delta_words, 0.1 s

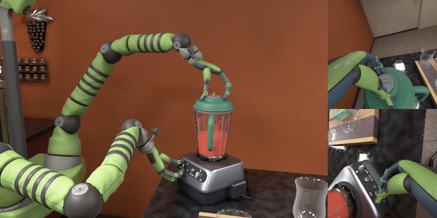R 66 494 1143, 78 37 50, 0 80 -60, 24, tips 15 22 147, 23 60 144, 6 61 143. L 192 220 1175, 6 96 -26, -100 4 -8, 73, tips 16 4 144, 23 -83 144, 7 -84 142. Camera 619, 0 22 97, 100 0 0

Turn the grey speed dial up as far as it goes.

R down 2 tipaway 0 close 13t500502500i500499500m500500499 L left 1 down 6 near 1 tipleft 1 close 2
